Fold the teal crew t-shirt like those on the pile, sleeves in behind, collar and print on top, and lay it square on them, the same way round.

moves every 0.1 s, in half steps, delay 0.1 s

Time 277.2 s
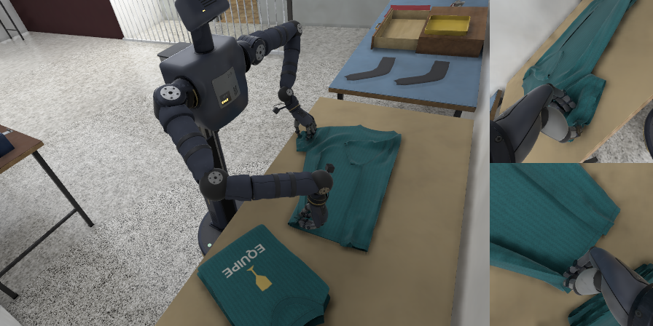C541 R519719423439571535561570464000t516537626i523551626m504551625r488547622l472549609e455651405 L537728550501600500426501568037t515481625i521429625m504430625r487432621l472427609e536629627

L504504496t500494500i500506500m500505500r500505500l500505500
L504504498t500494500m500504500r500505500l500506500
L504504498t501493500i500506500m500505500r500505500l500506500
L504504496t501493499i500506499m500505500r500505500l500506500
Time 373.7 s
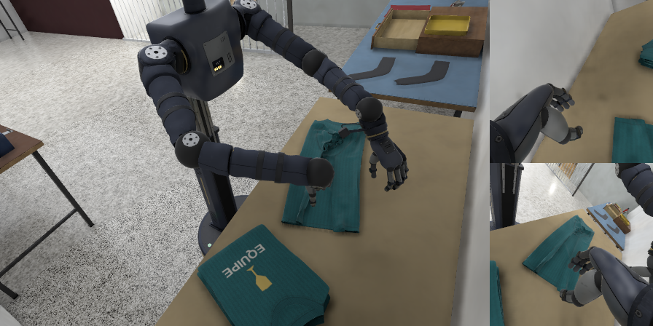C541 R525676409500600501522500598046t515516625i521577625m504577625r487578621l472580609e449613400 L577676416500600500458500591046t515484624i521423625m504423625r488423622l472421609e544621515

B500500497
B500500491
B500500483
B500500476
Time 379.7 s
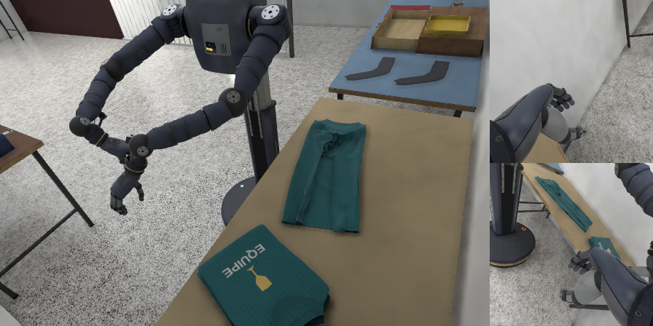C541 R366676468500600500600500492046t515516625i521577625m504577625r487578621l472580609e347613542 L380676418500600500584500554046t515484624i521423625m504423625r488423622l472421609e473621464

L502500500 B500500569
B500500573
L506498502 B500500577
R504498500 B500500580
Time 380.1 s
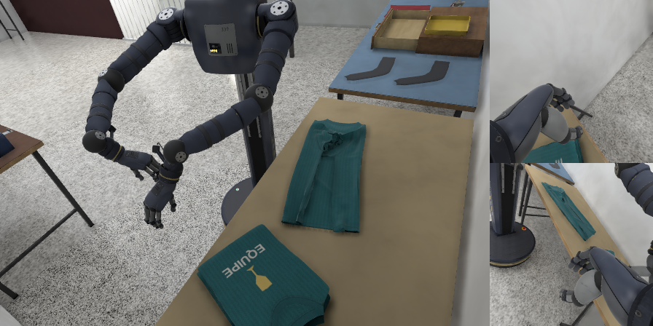C541 R388676448500600501599499512046t515516625i521577625m504577625r487578621l472580609e355613517 L413676402500600500571500570046t515484624i521423625m504423625r488423622l472421609e495621467

B500500582
B500500583
B500500583
B500500582
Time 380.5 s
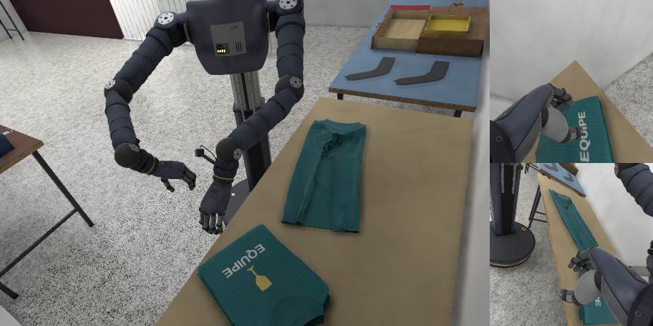C541 R421676432500600501593499536046t515516625i521577625m504577625r487578621l472580609e372613491 L456676393500600500552500585046t515484624i521423625m504423625r488423622l472421609e520621476

B500500581
B500500578
B500500574
B500500570
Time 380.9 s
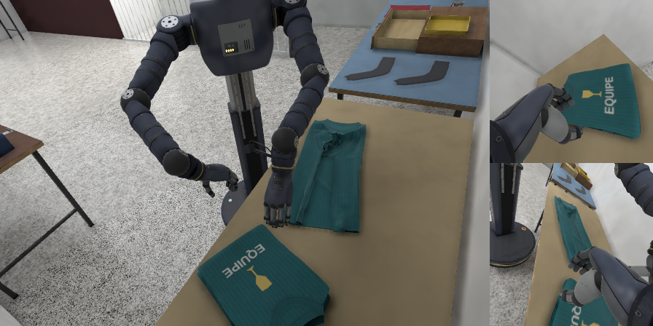C541 R456676424500600501582500557046t515516625i521577625m504577625r487578621l472580609e394613469 L500676395500600500530500595046t515484624i521423625m504423625r488423622l472421609e541621490

B500500565
R498500502 L498498500 B500500559
B500500552
R496500500 B500500545
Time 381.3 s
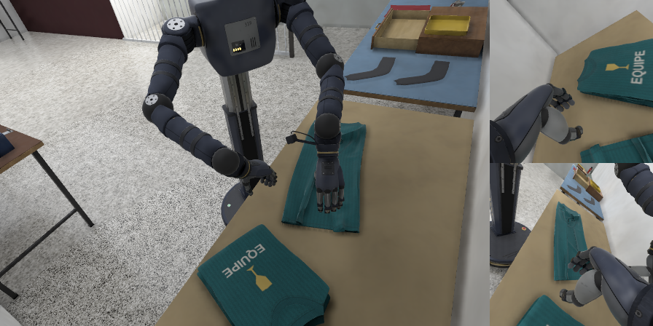C541 R485676424500600501569500572046t515516625i521577625m504577625r487578621l472580609e416613456 L534676404500600500511500599046t515484624i521423625m504423625r488423622l472421609e556621505

L498500500 B500500537
B500500529
L496500500 B500500521
B500500513
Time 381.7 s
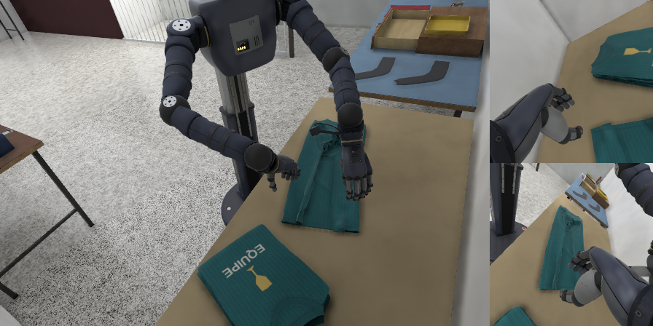C541 R502676427500600501560500580046t515516625i521577625m504577625r487578621l472580609e429613450 L553676412500600500499500600046t515484624i521423625m504423625r488423622l472421609e562621515

R496500500 L496500500
hold
hold
hold
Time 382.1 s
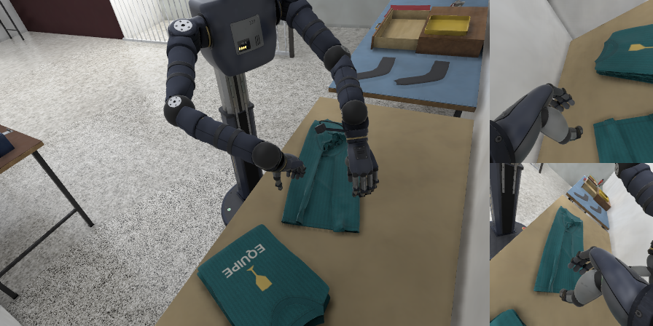C541 R505676427500600501558500581046t515516625i521577625m504577625r487578621l472580609e432613449 L556676414500600500497500600046t515484624i521423625m504423625r488423622l472421609e564621518

hold
hold
R500502500 L500502500
R500510500e500510500 L500510500e500510500
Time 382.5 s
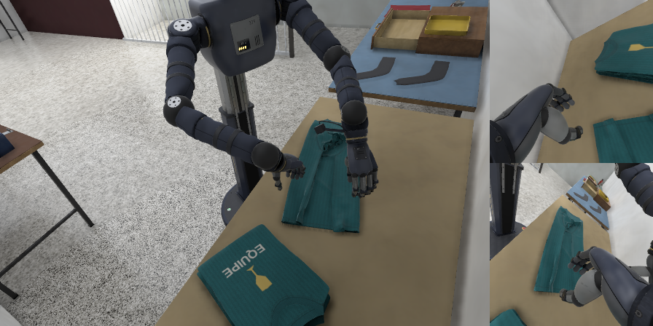C541 R505676427500600501558500581046t515516625i521577625m504577625r487578621l472580609e432613449 L556676414500600500497500600046t515484624i521423625m504423625r488423622l472421609e563621517

R500522500e500524500 L498522500e500524500
R500536500e500536500 L500536500e500538500
R500548500e500544500 L500548500e498544500
R500554500e502548502 L502554500e496546500
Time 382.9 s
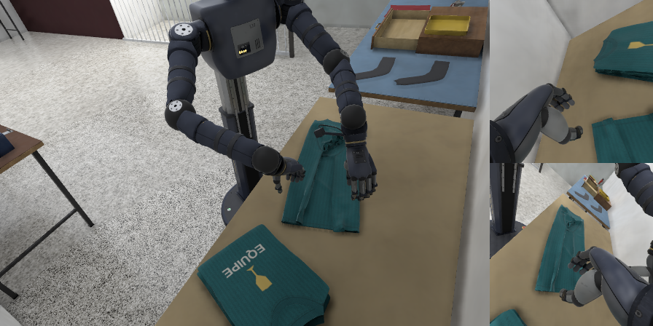C541 R505681427500600501558500581046t515516625i521577625m504577625r487578621l472580609e432618449 L556681414500600500497500600046t515484624i521423625m504423625r488423622l472421609e563626517

R500548500e502546502 L500548500e498544500
R500544500e500544500 L498544500e500542500
R500544502e500544500 L498542502e500544500
R500540502e500542500 L500540502e500542500
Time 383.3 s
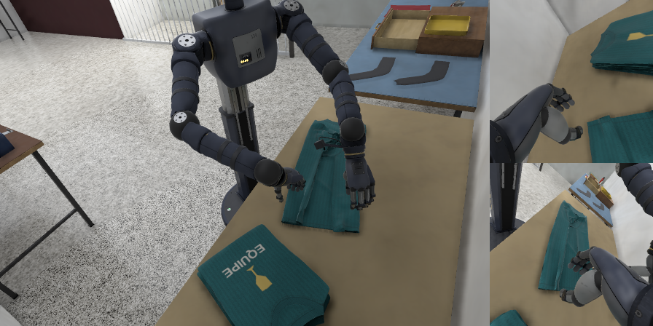C541 R505692427500600501558500581046t515516625i521577625m504577625r487578621l472580609e432628449 L556692414500600500497500600046t515484624i521423625m504423625r488423622l472421609e563635517

R500536500e500538500 L502538500e500540500
R500538500e498538500 L502536500e500538500
R500538500e500538500 L500536500e500538500
R500538502e500538500 L498538500e500538500
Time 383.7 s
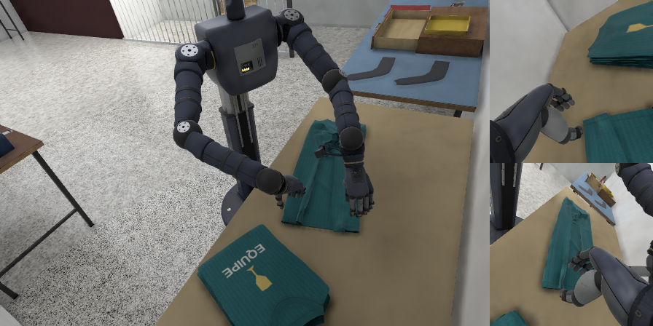C541 R505699427500600501558500581046t515516625i521577625m504577625r487578621l472580609e432637449 L556700414500600500497500600046t515484624i521423625m504423625r488423622l472421609e563644517

R500530500e498536498 L500532500e504536500
R500516500e496526498 L500516500e506528500
R500504500
hold
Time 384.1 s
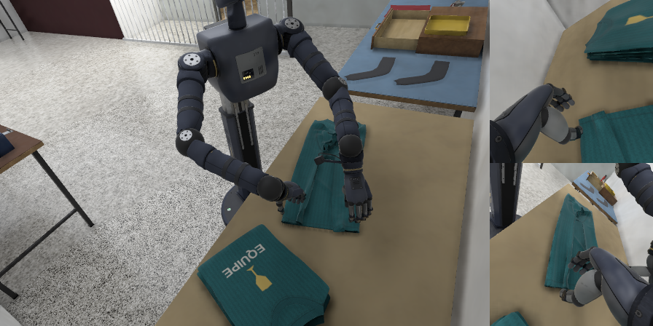C541 R505707427500600501558500581046t515516625i521577625m504577625r487578621l472580609e432644449 L556707414500600500497500600046t515484624i521423625m504423625r488423622l472421609e563652517

L500500502
hold
hold
R500510502 L502510500
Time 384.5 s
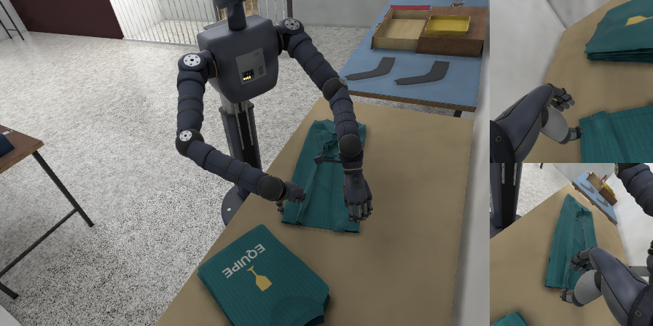C541 R505706427500600501558500581046t515516625i521577625m504577625r487578621l472580609e432644449 L556707414500600500497500600046t515484624i521423625m504423625r488423622l472421609e563652517

R500520504 L502520502502500500500
R499530508502498498500 L504530504504498500500
R499538508 L504538504
R501544508504498496500 L506544504504498500500
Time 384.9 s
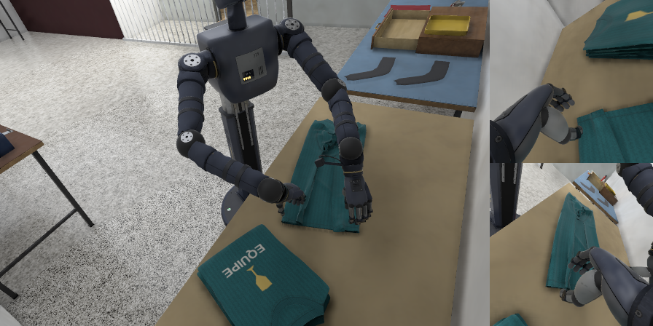C541 R505710428500600501558499581046t515516625i521577625m504577625r487578621l472580609e432646450 L556711414500600502496498600046t515484624i521423625m504423625r488423622l472421609e562653517

R501544510 L506544504504498500500e485494489
R501544510502500498500 L504542504504498500500e485490487
R499540508502500498500 L508538505e481494487
R499532508502498498500 L504532502502498500500e473494488
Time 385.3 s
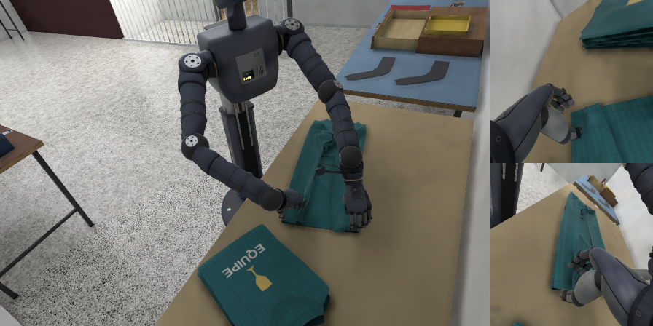C541 R505719430502600503557496582046t515516625i521577625m504577625r487578621l472580609e434651452 L557719415499600504495496600046t515484624i521423625m504423625r488423622l472421609e558652515

R500524506 L504524500e473494488
R500520504 L502518500
R500514502 L502514502
R502512500 L500512500
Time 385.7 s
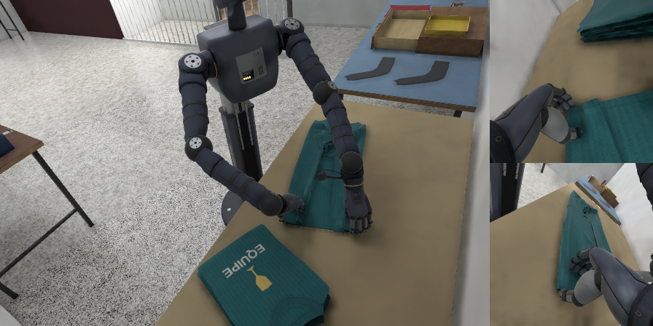C541 R505726431503600505557494582046t515516625i521577625m504577625r487578621l472580609e436654453 L558726416499600506494494600046t515484624i521423625m504423625r488423622l472421609e553651513

R502512500 L500512500
R500510500 L498508500
R498506500 L500506500e467486485
L500506502
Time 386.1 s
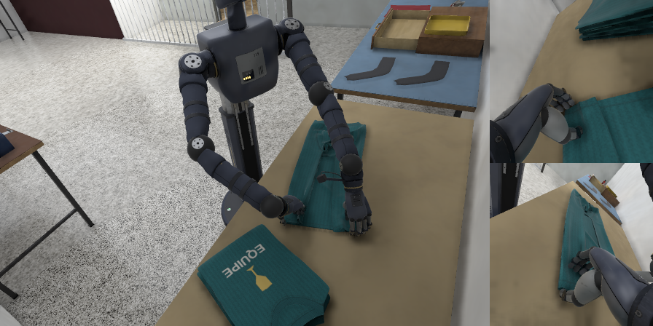C541 R505728431503600505557494582046t515516625i521577625m504577625r487578621l472580609e438655454 L558728416499600505494495600046t515484624i521423625m504423625r488423622l472421609e549651511

R498504500
hold
hold
R500504502504500498500t500507500i500495500m500495500r500495500l500494500 L504502500t501495500i500504500m500504500r500505500l500505500e527514516
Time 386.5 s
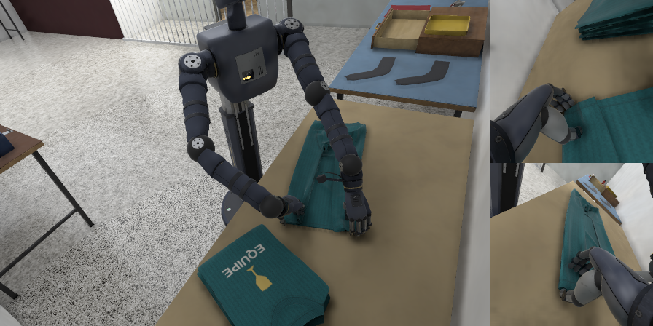C541 R505728431503600505557495582046t515516625i521578625m504578625r487578621l472580609e438655454 L558728416499600505494495600046t514484624i521423625m504423625r488423622l472421609e545649509

R502506502506500496500 L502504504498500498500e554530528
R504506504i500495500m500495500l500494500 L499506508498500500500t500495500i500504500m500504500r500505500l500505500e550524528
R505508508i500495500m500495500r500495500l501494500 L499504508t500495500i500504500m500504500r500505500l500505500e533512519
R503508508t500506499i500495500m500495500l501494500 L500506506m500504500r500505500l500505500e519504511
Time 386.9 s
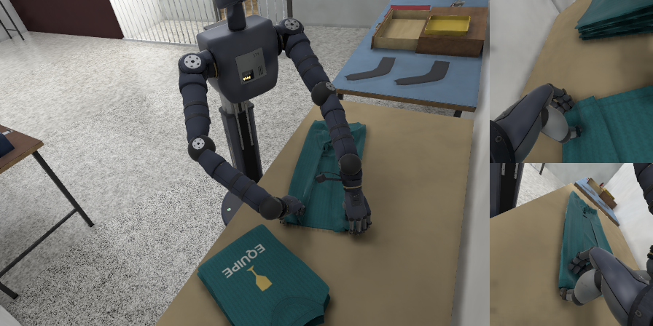C541 R505728431505600507557492582039t515519625i521573625m504573625r487573621l472574609e438655454 L558728417500600504494496600039t515480624i521426625m504427625r488427622l472425609e553653513

R502508506i500495500m500495500r500496500l500495500 L500506506t500496500i500503500m500504500r500505500l500505500
R504506506t500506500i500495500m500495500r500496500l500495500 L500506506i500503500m500504500r500505500l500505500
R506506506t500505500i500495500m500495500r500496500l500495500 L500506506t501496500i500503500m500504500r500505500l501505500
R504506506t500505500i500495500m500495500r500496500l500495500 L500506506i500503500m500504500r500505500l501505500
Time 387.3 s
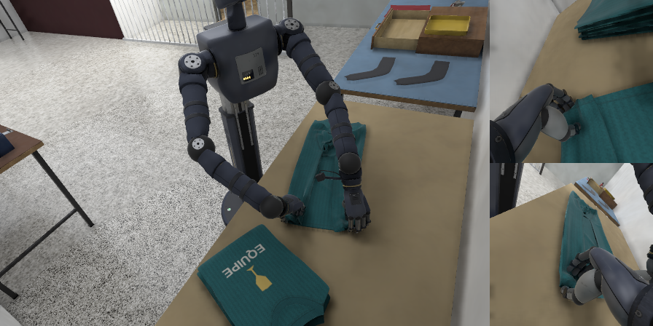C541 R506728433505600507557492582030t515523624i521567625m504567625r487568621l472567609e438655454 L558728418500600504494496600030t514475624i521430625m504431625r488433622l472432609e557653515

R504506506t500506500i500495500m500495500r500496500l500495500 L500504506t501497500i500503500m500504500r500505500l500505500
R504506506t500506500i500495500m500495500r500496500l500496500 L502504506t501497500i500503500m500504500r500505500l500505500
R504504506t500506500i500494500m500495500r500496500l500495500 L500504506i500503500m500504500r500505500l500505500
R504504504t500507500i500494500m500495500r500496500l500495500 L500504506t500498500i500503500m500505500r500505500l500505500
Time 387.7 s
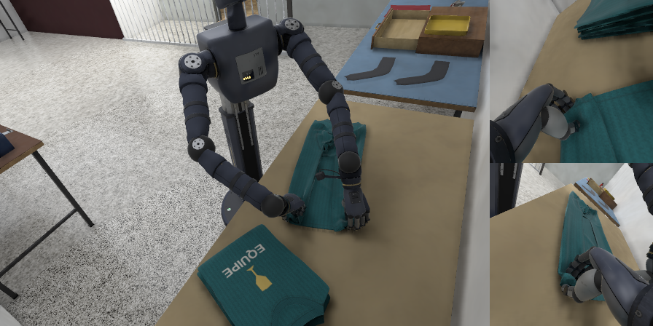C541 R507728434505600507556492582020t515526625i521562626m504561625r487563621l472561609e438656454 L558728419500600504494496600021t515471624i521434625m504436625r488440622l472438609e560654517

R504504504t500507500i500494500m500495500r500496500l500495500 L502502506t500498500i500504500m500505500r500505500l500505500
R502502504t500507500i500493500m500495500r500495500l500495500 L502502506t501498501m500505500r500505500l500505500
R502502504t501508499i500493499m500495500r500495500l500495500 L500502506t500498501i500504500m500505500r500505500l500505500
R502502502t501509499i500492499m500494500r500495500l500495500 L500500504t500497501i500504500m500505500r500506500l500505500
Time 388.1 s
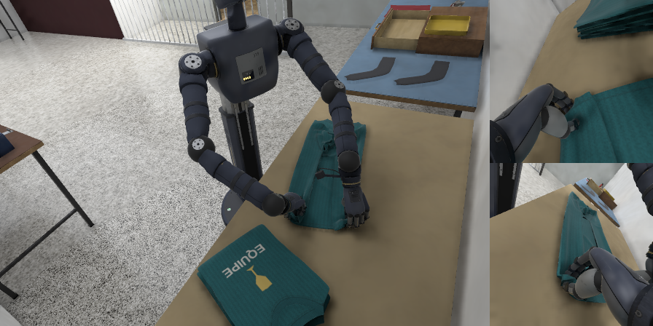C541 R508728435505600507556491582009t514532625i521556626m504556626r487558621l472555609e438656455 L558728420500600504494496600013t515468624i521438625m504441625r488446622l472444609e562655518

R500500500i500493498m500494499r500495500l501496500 L502500502t500496500i500504500m500506499r500506500l500505500
Rt501505499m500493499r500495500 L500500500t500494500i500505500m500506499
Rt502522493i499489496m500494497r500494500 L500500500t500493499i500505500m500507499
Rt505538482i497481491m501490494l500499500 Lt500497499i500506500
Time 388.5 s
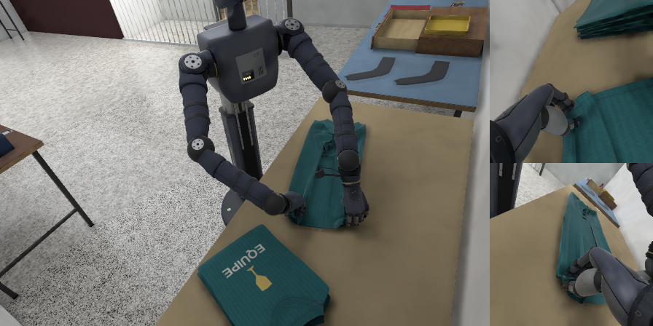C541 R508728435505600507556491582004t514533626i522551626m504553626r487552622l473550609e437656455 L558728421500600504494496600009t515467625i521441626m504445626r488452622l472450609e563655519

Rt507549472i497475487m501487492 Li500507500m500503499r500501499
Li500508499
Li500510498
Lt502486497i499509497m500506498
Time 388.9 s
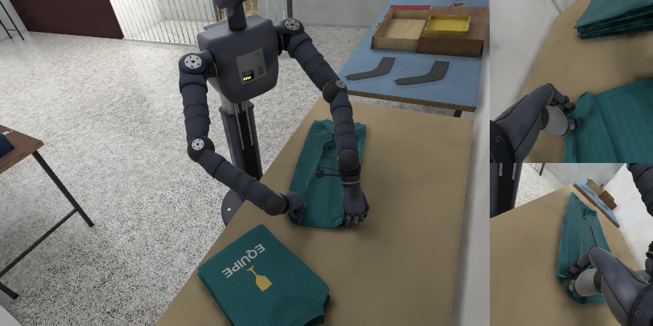C541 R508728435505600507556491582001t515536625i522550626m505553626r487548622l472549609e437656455 L558728421500600504494496600008t514468625i521444627m504446627r488452622l472451609e564655519

Ri497474486m500485492 Lt504469488i498516493m501510495
Lt507454477i497522488m501514492
Lt508450473i497524487m502516492
Rt507547473m504486493
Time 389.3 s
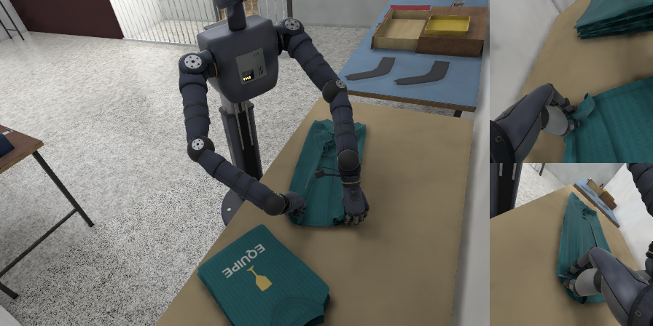C541 R508728435505600507556491582000t514537625i521551626m501552625r487548622l472549609e437656455 L558728421500600504494496600005t514468625i522450626m503448626r487452622l472451609e564655519

R500500500
Li497527486
hold
hold
